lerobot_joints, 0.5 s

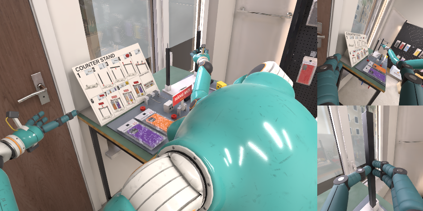R joints 57 11 76 80 -164 21 -142, 577 -712 202, 68 -74 2, -74 -68 0, 2, tips 0 -6 142, 12 13 146, -12 13 147. L joints 33 45 4 100 -63 63 -126, 513 186 277, 33 -94 -7, -89 -33 32, 126, tips 0 75 145, 12 -74 147, -12 -74 147. Torso joints 469. Base. Camera -140 422 713, 56 -61 -55, -75 -66 -3
{"right_j1.pos": 57.4, "right_j2.pos": 10.5, "right_j3.pos": 76.4, "right_j4.pos": 79.7, "right_j5.pos": -164.2, "right_j6.pos": 20.7, "right_j7.pos": -142.3, "right_grip.pos": 1, "right_thumb_x.pos": 0.0, "right_thumb_y.pos": -6.0, "right_thumb_z.pos": 141.6, "right_index_x.pos": 11.5, "right_index_y.pos": 12.8, "right_index_z.pos": 146.5, "right_middle_x.pos": -11.5, "right_middle_y.pos": 12.5, "right_middle_z.pos": 146.7, "left_j1.pos": 32.9, "left_j2.pos": 45.5, "left_j3.pos": 3.8, "left_j4.pos": 99.8, "left_j5.pos": -63.1, "left_j6.pos": 63.0, "left_j7.pos": -125.9, "left_grip.pos": 100, "left_thumb_x.pos": 0.0, "left_thumb_y.pos": 75.2, "left_thumb_z.pos": 145.4, "left_index_x.pos": 11.5, "left_index_y.pos": -74.1, "left_index_z.pos": 146.5, "left_middle_x.pos": -11.5, "left_middle_y.pos": -74.1, "left_middle_z.pos": 146.5, "t1.pos": 468.7, "forward.pos": 0.0, "left.pos": 0.0, "turn_left.pos": 0.0}

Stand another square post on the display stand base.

{"right_j1.pos": 57.3, "right_j2.pos": 12.3, "right_j3.pos": 76.0, "right_j4.pos": 77.8, "right_j5.pos": -163.8, "right_j6.pos": 20.5, "right_j7.pos": -142.1, "right_grip.pos": 0, "right_thumb_x.pos": 0.0, "right_thumb_y.pos": 10.8, "right_thumb_z.pos": 132.0, "right_index_x.pos": 11.5, "right_index_y.pos": -5.2, "right_index_z.pos": 137.6, "right_middle_x.pos": -11.5, "right_middle_y.pos": -6.9, "right_middle_z.pos": 137.4, "left_j1.pos": 32.8, "left_j2.pos": 45.5, "left_j3.pos": 3.8, "left_j4.pos": 99.8, "left_j5.pos": -63.1, "left_j6.pos": 63.0, "left_j7.pos": -125.9, "left_grip.pos": 100, "left_thumb_x.pos": 0.0, "left_thumb_y.pos": 75.2, "left_thumb_z.pos": 145.4, "left_index_x.pos": 11.5, "left_index_y.pos": -74.1, "left_index_z.pos": 146.5, "left_middle_x.pos": -11.5, "left_middle_y.pos": -74.1, "left_middle_z.pos": 146.5, "t1.pos": 468.8, "forward.pos": 0.0, "left.pos": 0.0, "turn_left.pos": 0.0}
